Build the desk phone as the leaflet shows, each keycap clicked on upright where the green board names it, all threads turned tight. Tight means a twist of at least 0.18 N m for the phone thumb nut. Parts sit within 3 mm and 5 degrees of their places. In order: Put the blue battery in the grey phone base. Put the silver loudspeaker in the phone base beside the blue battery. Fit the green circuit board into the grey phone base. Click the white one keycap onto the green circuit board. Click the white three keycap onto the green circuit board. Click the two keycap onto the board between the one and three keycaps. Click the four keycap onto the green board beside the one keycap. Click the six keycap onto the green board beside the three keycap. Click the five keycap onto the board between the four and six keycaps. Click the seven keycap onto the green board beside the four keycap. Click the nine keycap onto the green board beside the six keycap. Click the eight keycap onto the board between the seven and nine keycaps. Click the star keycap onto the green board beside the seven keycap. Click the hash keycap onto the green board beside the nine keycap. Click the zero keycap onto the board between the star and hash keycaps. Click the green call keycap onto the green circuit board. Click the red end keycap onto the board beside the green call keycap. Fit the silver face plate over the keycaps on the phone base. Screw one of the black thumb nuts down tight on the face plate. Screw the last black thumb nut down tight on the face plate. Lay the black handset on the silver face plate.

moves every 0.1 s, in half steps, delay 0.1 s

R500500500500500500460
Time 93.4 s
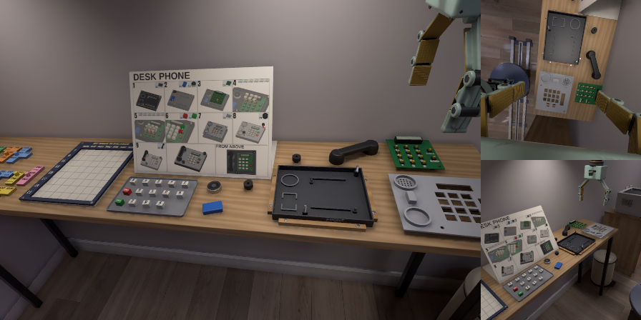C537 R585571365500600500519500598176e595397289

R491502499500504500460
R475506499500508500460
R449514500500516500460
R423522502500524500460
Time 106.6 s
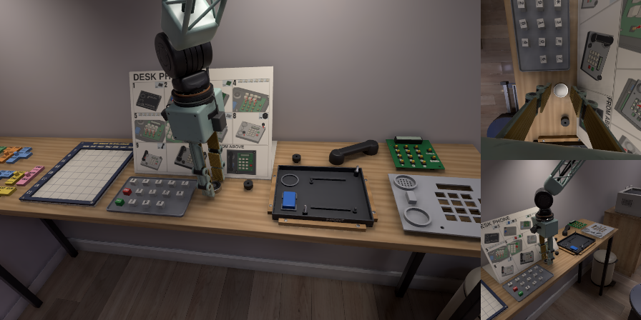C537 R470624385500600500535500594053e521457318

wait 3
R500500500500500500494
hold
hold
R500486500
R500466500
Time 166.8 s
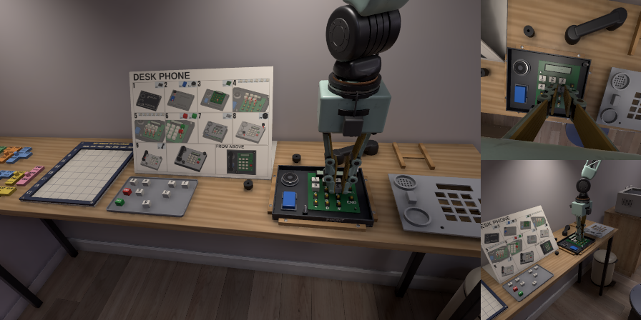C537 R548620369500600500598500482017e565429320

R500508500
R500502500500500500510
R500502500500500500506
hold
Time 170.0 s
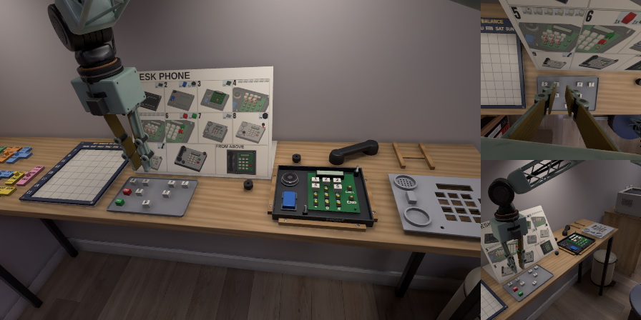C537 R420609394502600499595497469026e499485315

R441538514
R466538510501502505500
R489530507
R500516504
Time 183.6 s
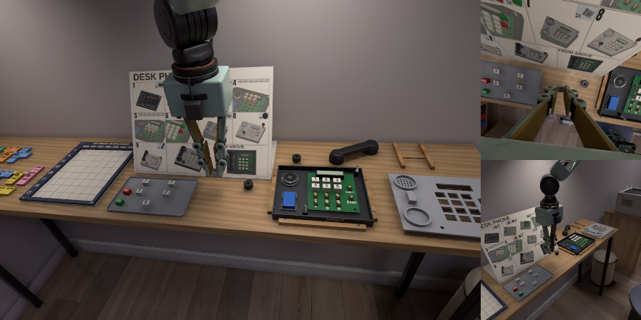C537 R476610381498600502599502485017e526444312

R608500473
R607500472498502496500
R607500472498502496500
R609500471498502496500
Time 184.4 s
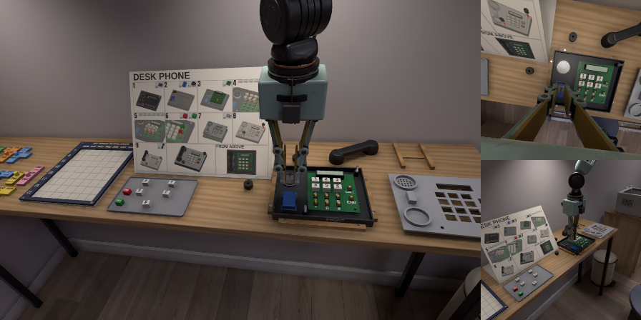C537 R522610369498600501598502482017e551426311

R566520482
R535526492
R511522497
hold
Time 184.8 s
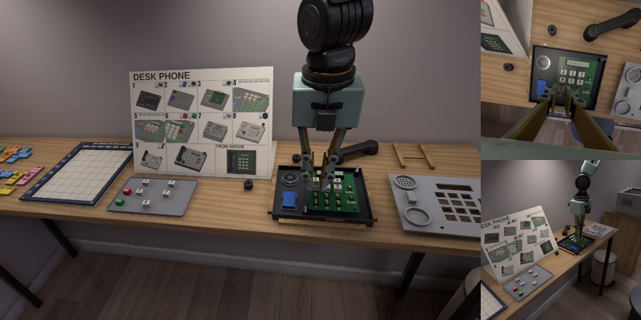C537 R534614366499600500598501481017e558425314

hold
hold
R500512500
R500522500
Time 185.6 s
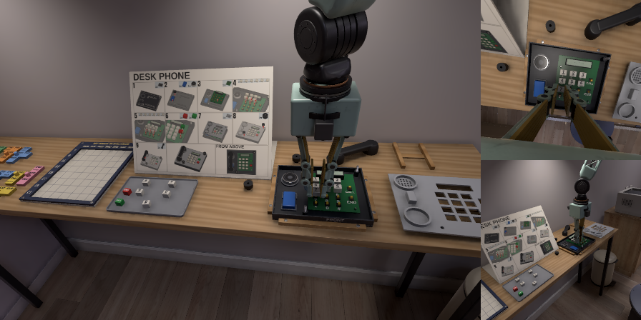C537 R534618366500600500598500481017e556429316

R500516500
R500514500
R500514500
hold
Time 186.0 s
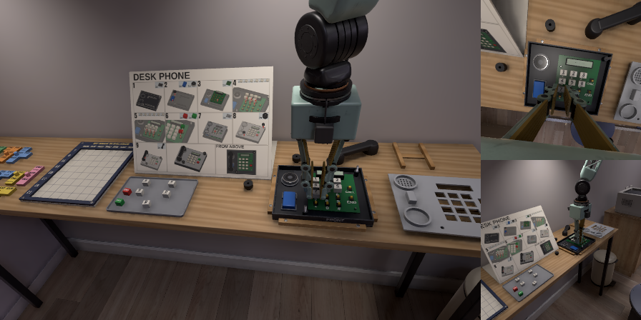C537 R534620366500600500598500481017e556430317

hold
R500508500
R500504500500500500510
R500502500500500500506
hold
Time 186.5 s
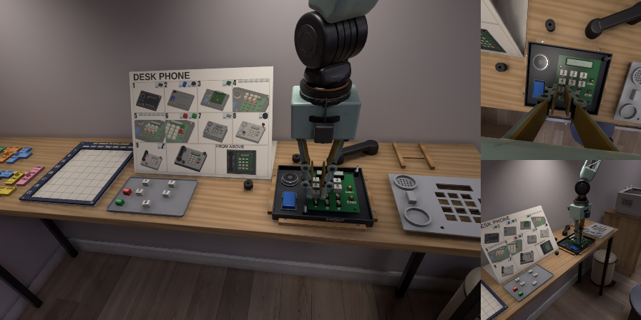C537 R534620366500600500598500481017e556430317

hold
R500498500
R500484500
R495468501500500500503
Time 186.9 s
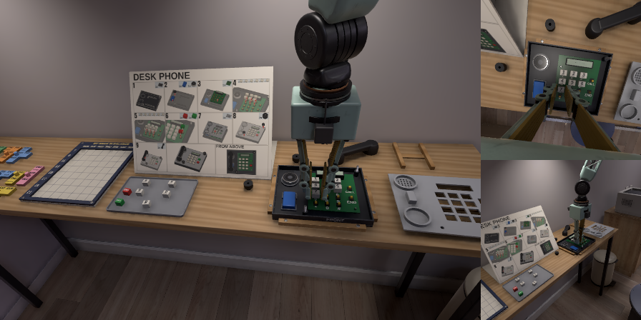C537 R534620366500600500598500481023e556430317

R472452505
R444450509
R417468512
R400488516
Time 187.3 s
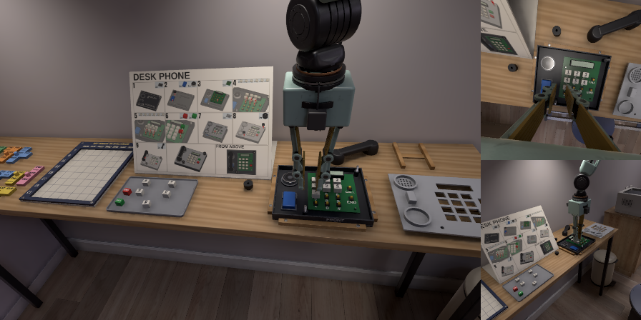C537 R528611367500600501598500481026e555425312

R392502519
R391502518
R392500516
R391500518501500503500
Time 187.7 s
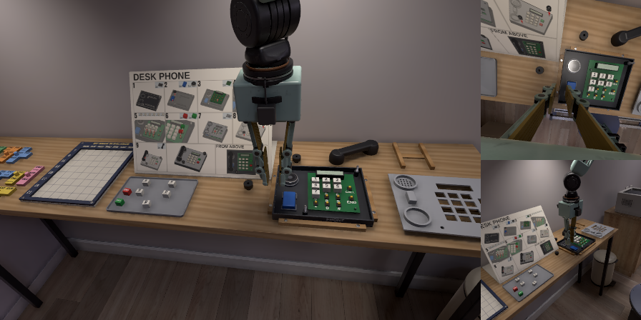C537 R507610370501600500598499481026e542430310

R391502518
R392502519
R393502517
R393502517
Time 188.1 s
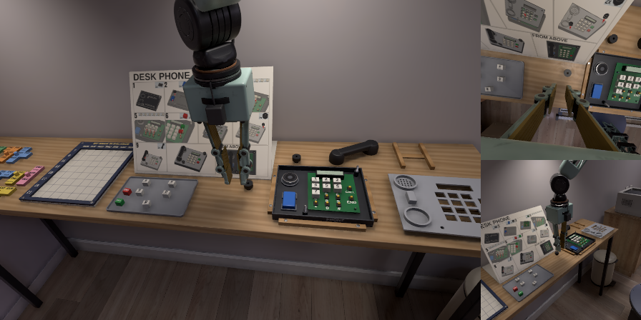C537 R484609373502600499598498481026e530438310

R392502516
R392502519
R392502519
R393502517
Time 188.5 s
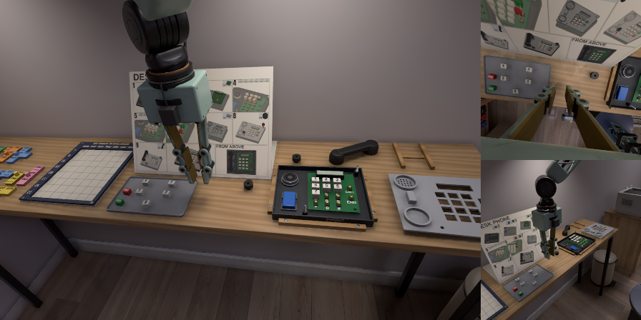C537 R461609377502600499598498481026e518448309

R392502516
R391502518
R391504518
R395506518
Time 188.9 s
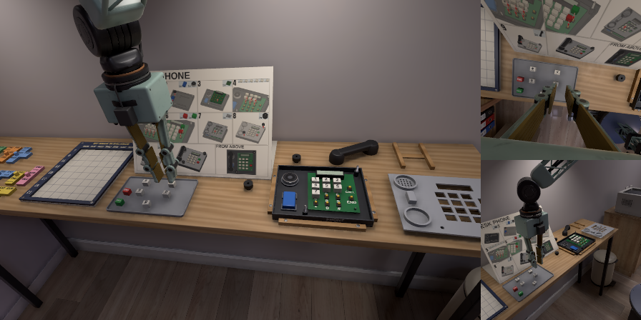C537 R438609380502600499598498481026e506462309

R410524515
R430544513
R460546509
R485532505
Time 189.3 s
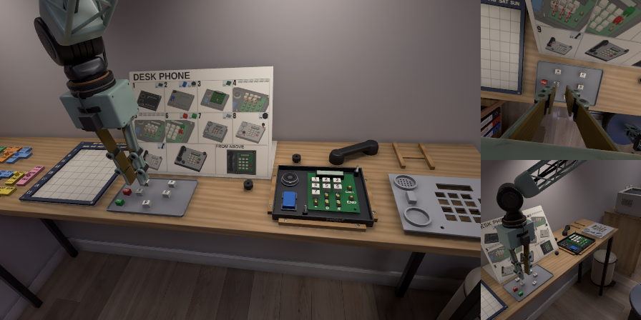C537 R420613383502600499598497481026e496480310

R499516502
R502508501
hold
hold
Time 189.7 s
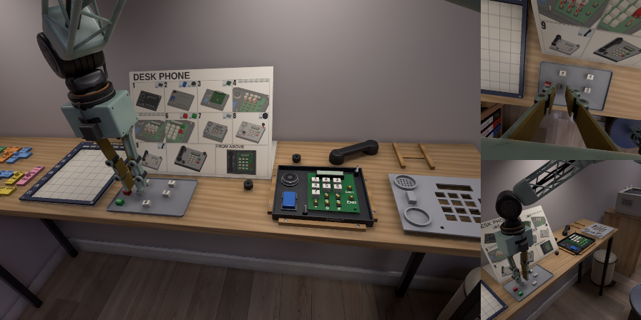C537 R418618384501600500598499481026e495484311

hold
hold
R499510502500498500500
R499518502500496500500
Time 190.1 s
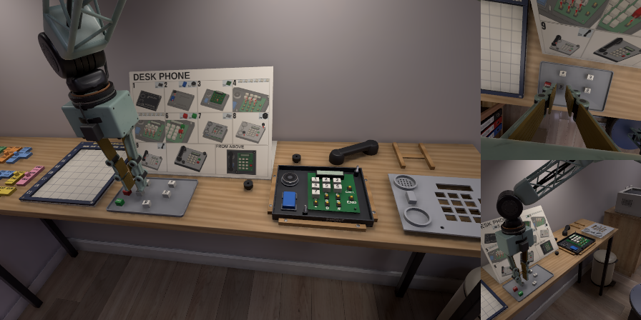C537 R418618384500600500598500481026e495483311

R499524502
R502520501
R499516502
R500512500
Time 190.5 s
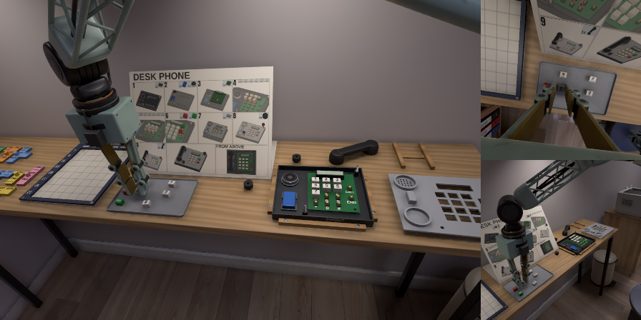C537 R418623384501600500599499483026e495486311

hold
hold
hold
R499500502500498500474
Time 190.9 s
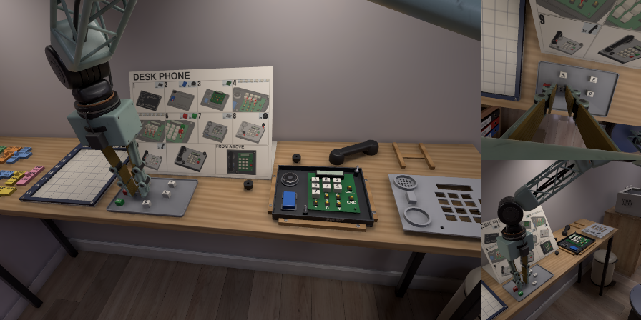C537 R418624384500600500599500483026e494486311

hold
hold
hold
hold
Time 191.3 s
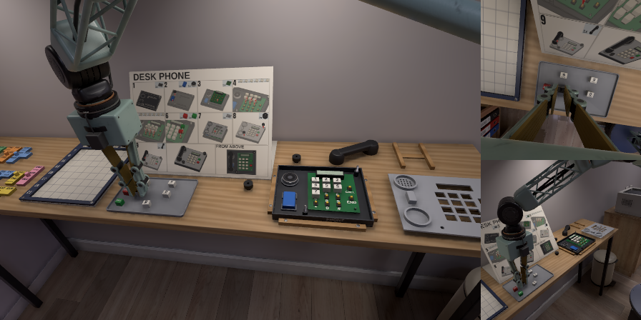C537 R418624384500600500599500484017e494487312

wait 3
R500484500
R503466499
R514438496
R532428493
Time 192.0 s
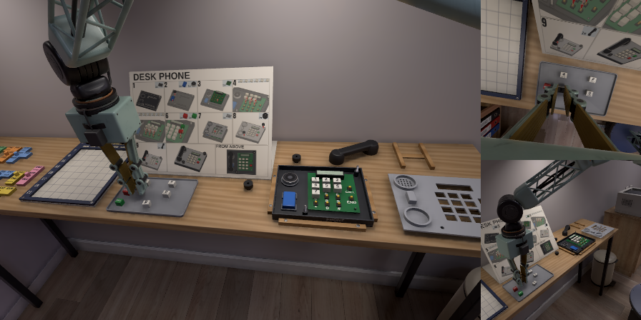C537 R418620384500600500599500484017e495484311

R564444489
R591474486498502499500
R608498484
R611498483
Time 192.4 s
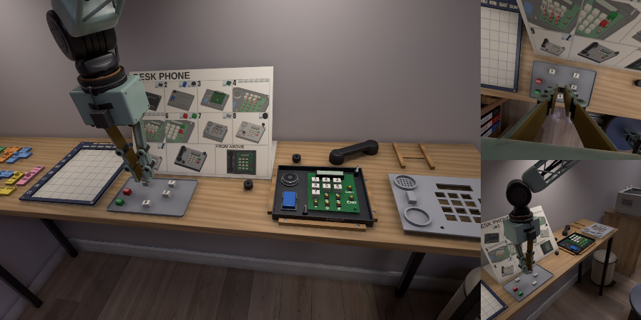C537 R430610382499600502599501484017e503466309

R608498481
R608500481
R608500481
R608500484
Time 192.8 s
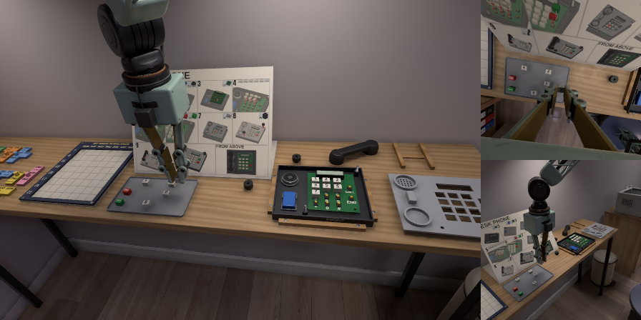C537 R452610378498600502599502483017e515451309

R608500484
R608500484498502496500
R608500481
R608498481
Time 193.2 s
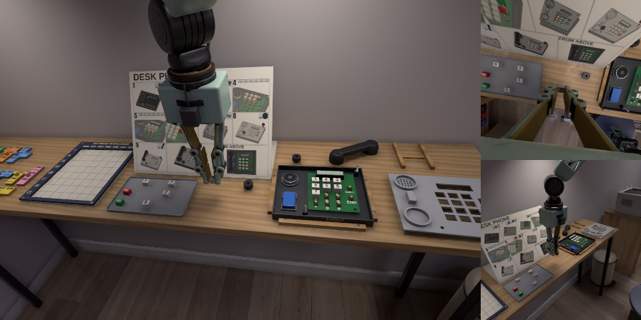C537 R475610375498600501598502483017e527440309

R608500481
R608500484
R608500484
R608500484
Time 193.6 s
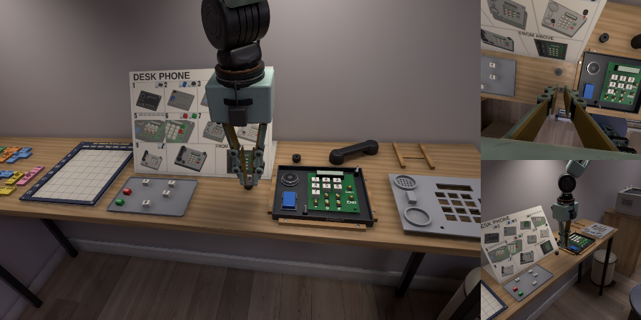C537 R498610371498600501598502482017e539432310

R607500483498502496500
R607500483
R609500482
R607502483
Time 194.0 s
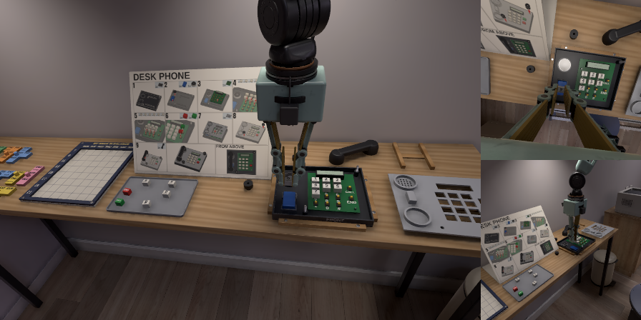C537 R521609367498600501598502482017e552425311

R604506484
R594512485
R565520491
R533524496
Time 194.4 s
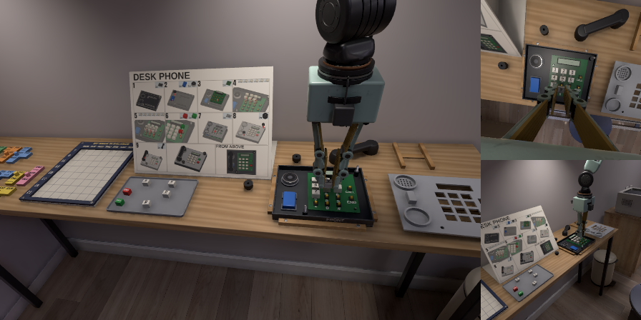C537 R542611364498600501598502481017e564422313

R509520501
hold
hold
hold
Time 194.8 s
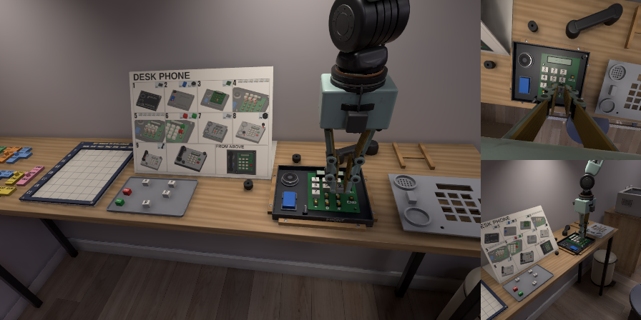C537 R546614363500600500598500481017e565423315

hold
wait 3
R500510500
R500520500
R500522500
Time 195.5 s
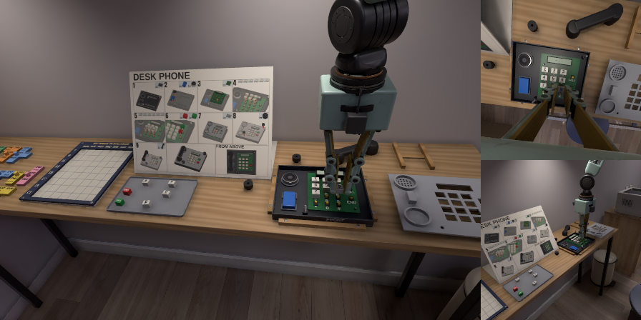C537 R546615363500600500598500481017e565424315

R500514500
R500508500
R500508500
R500508500
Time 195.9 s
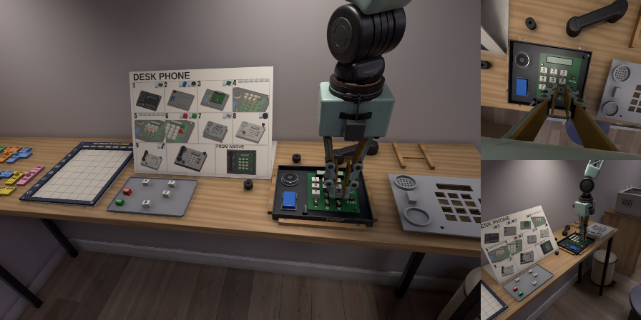C537 R546618363500600500598500481017e564426318

R500512500
R500514500
R500514500
R500514500
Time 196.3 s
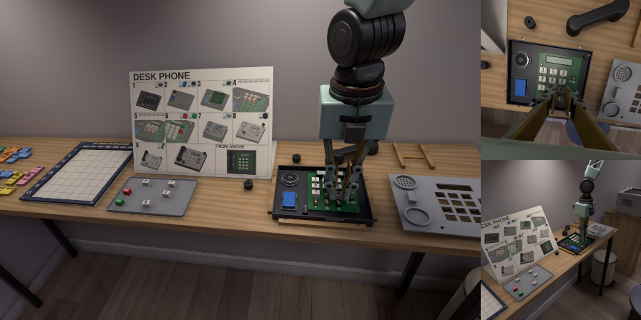C537 R547620363500600500598500481017e564427318

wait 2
R500508500
R500504500500500500510
R500502500500500500506
hold
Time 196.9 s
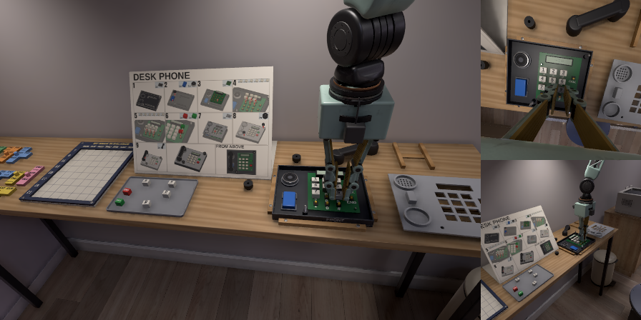C537 R547620363500600500598500481018e564427318

hold
R500496500
R500484500
R496468500500500500503
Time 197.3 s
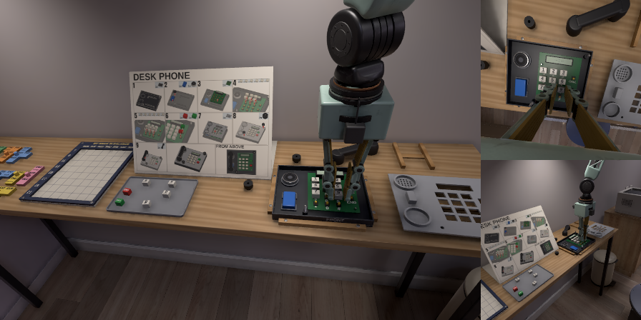C537 R546619363500600500598500481023e564427318

R471452502
R441448505500498500500
R413466507498496499500
R396490509498496499500
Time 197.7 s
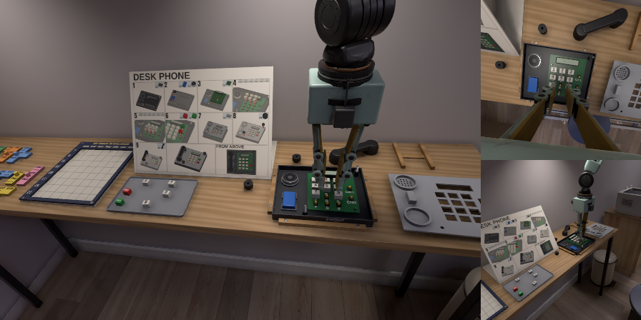C537 R538610364500600501598500482026e562422312

R388502509500496500500
R387502508500496500500
R387500508501496503500
R386502510501496503500
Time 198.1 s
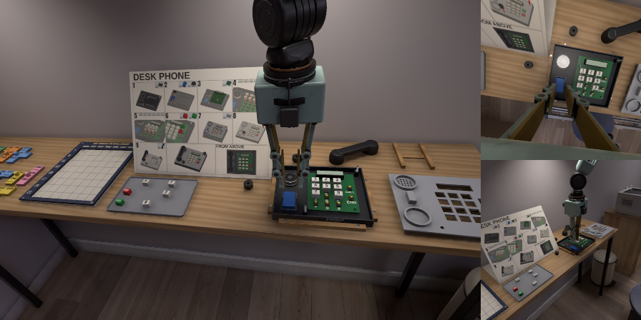C537 R516609366502600500599498485026e549426310

R388502509501496503500
R388502509500496504500
R388502509500496504500
R388500509502496504500
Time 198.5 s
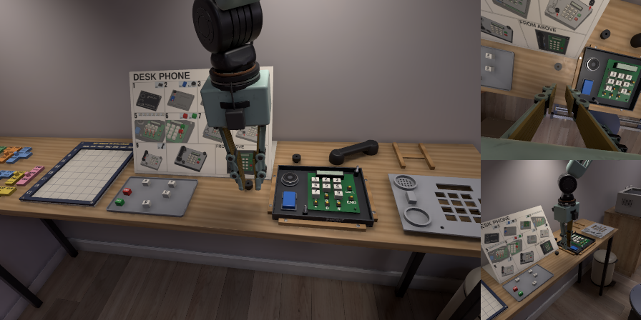C537 R492610368502600499599498487026e535432308

R388502509502496504500
R389502508501496505500
R388502509501496505500
R389502508501496503500
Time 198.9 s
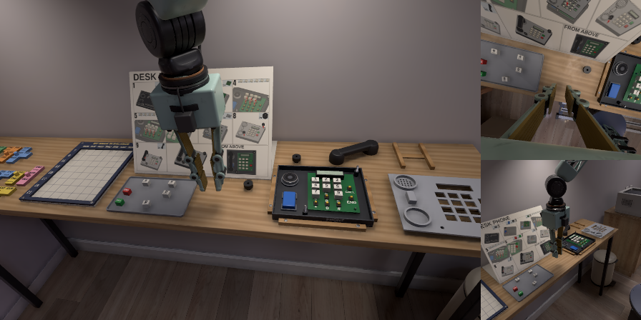C537 R469610369502600499600498490026e523440306

R388502509501496503500
R388502509502496504500
R390502510501496505500
R391504509501496505500
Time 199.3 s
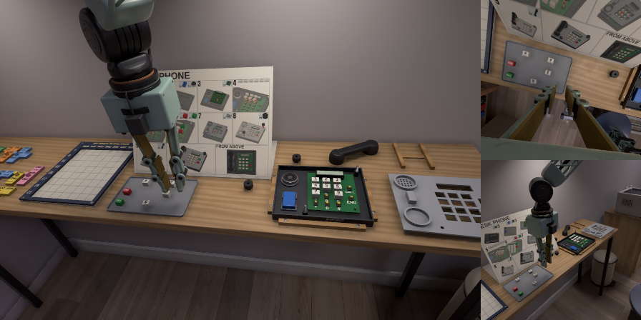C537 R445609371502600499600498493026e511451305

R403522508502496504500
R421536505
R453542505
R482532503
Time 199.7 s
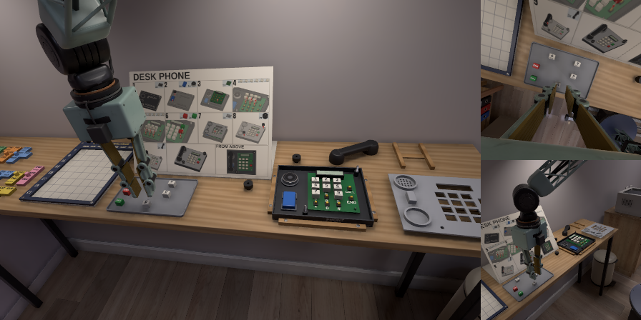C537 R427614372502600499600498495026e500466305

R499516502
R503508502
hold
hold
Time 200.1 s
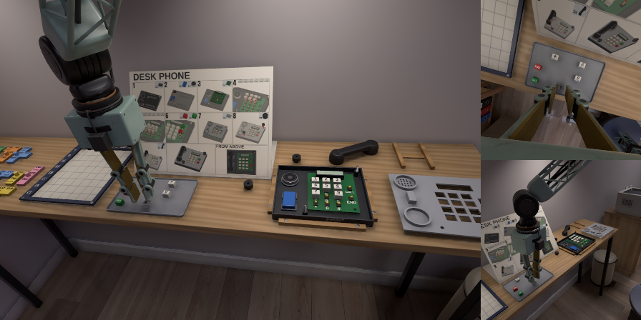C537 R426618373501600500600499495026e498469305

hold
R499508502
R499518502
R499522502
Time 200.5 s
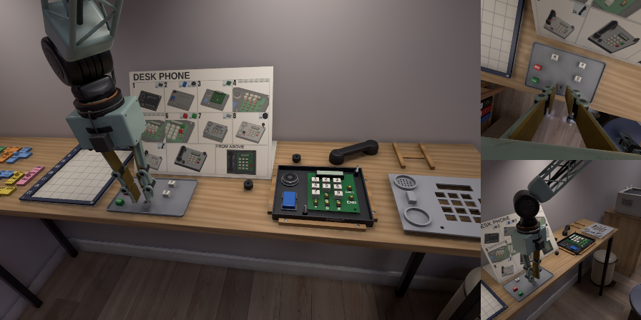C537 R426619373500600500600500495026e498469306

R502520501
R502516501
R500512500
hold
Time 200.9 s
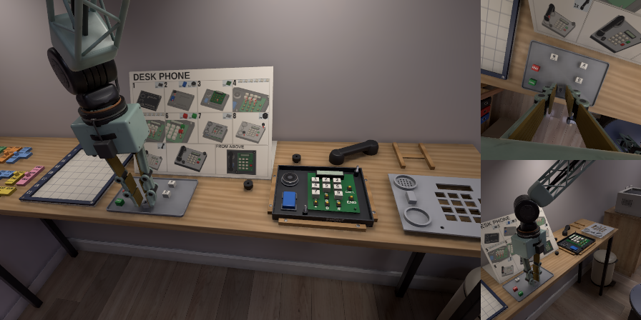C537 R426623373500600500600500495026e498472307

R500500500
R500500500500500500487
hold
hold
hold
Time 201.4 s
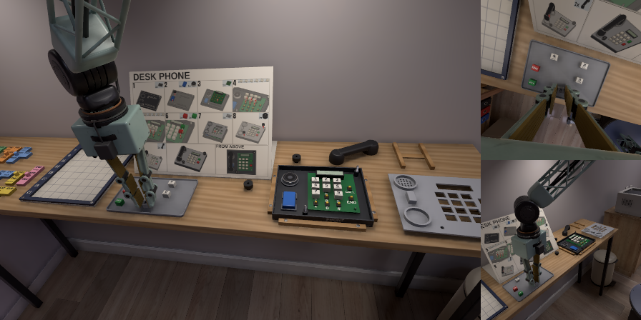C537 R426623373500600500600500495017e497472307

hold
R500500500500500500495
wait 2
R500482500
R504464500
R520438498
R541432496
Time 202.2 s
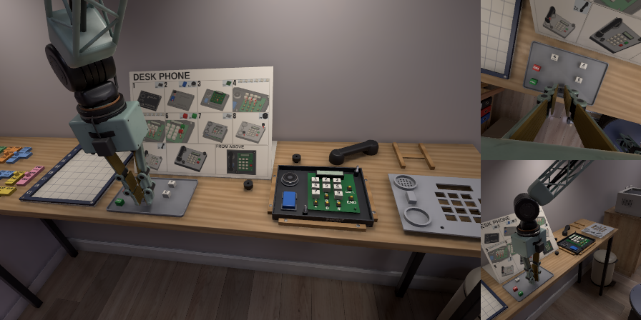C537 R426619373500600501600500495017e498469306

R575448495498502499500
R601478494497504498500
R612500493497504498500
R615498493497504498500
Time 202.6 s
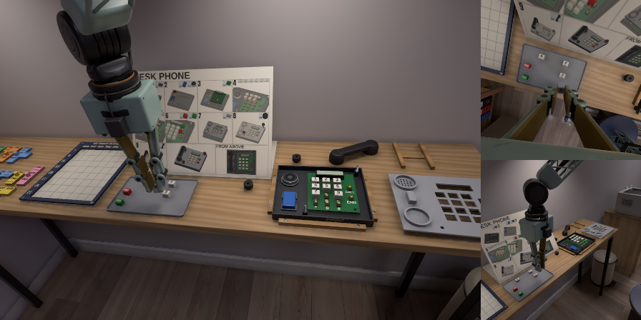C537 R440610372499600501600501494017e508454304

R613500492498506496500
R613500492
R615500493498504496500
R613500492498504496500
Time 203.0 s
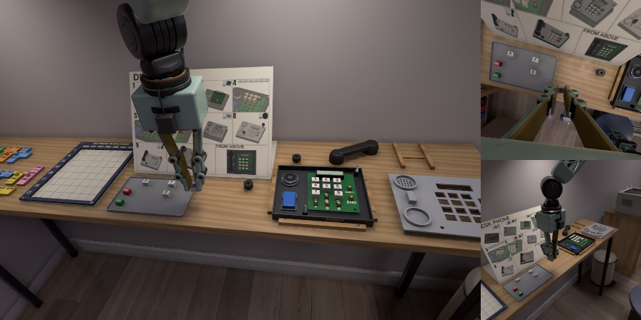C537 R464610370498600501600502491017e520442306

R613500492498504496500
R613500492499504495500
R615498493499504495500
R612500493498504496500
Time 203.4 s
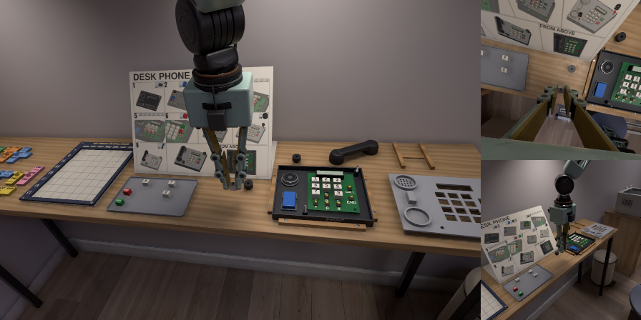C537 R488609369498600501599502488017e533433308

R613500492498504496500
R615502493498504496500
R613500492499504497500
R613500492499504497500
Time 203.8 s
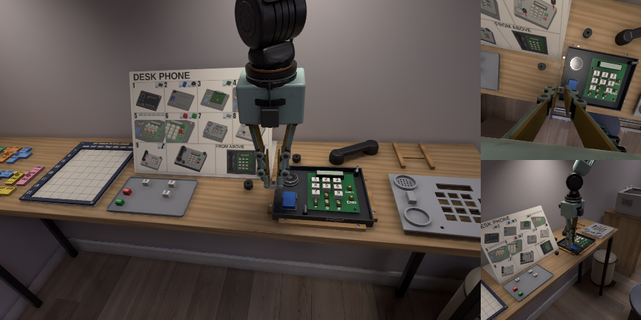C537 R512610367498600500599502485017e546427310

R611502492500504496500
R602508495499504495500
R572518495
R539524497
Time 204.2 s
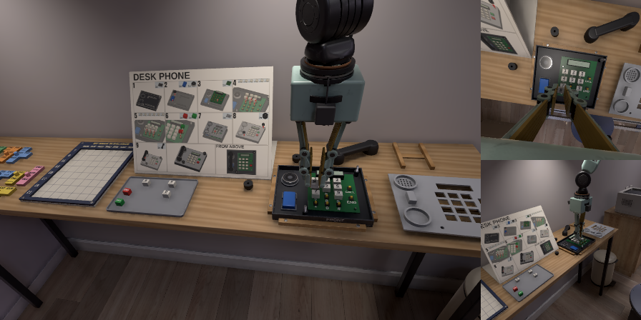C537 R535610365498600501598502482017e560423312

R513518501
R503508502
hold
hold
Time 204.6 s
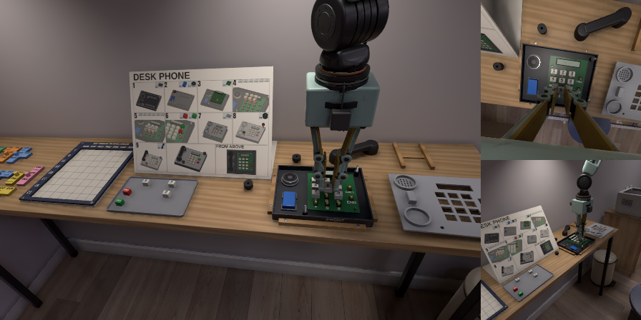C537 R540613365500600500598500482017e561424315

R500510500
R500520500
R499520502
R500512500
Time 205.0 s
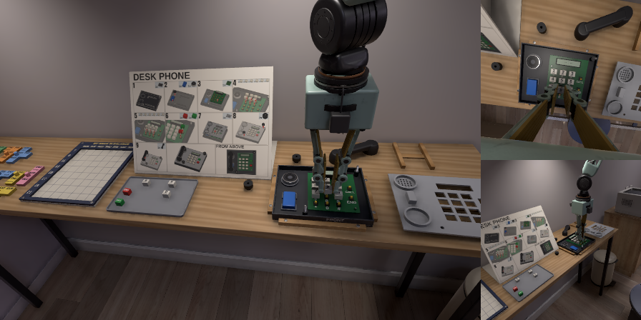C537 R540615365500600500598499482017e561426316

R500508500
R500510500502500501500
hold
hold
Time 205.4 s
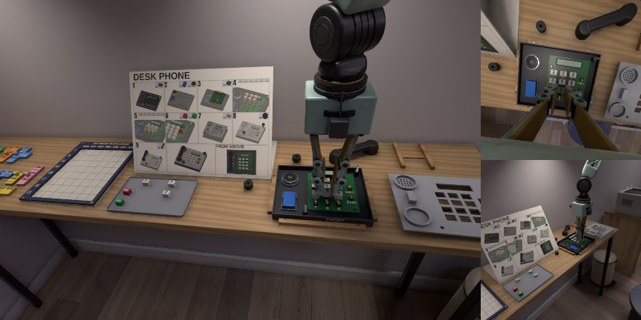C537 R540618365500600500598500482017e560427317

hold
hold
R500500500500500500510
R500500500500500500505
hold
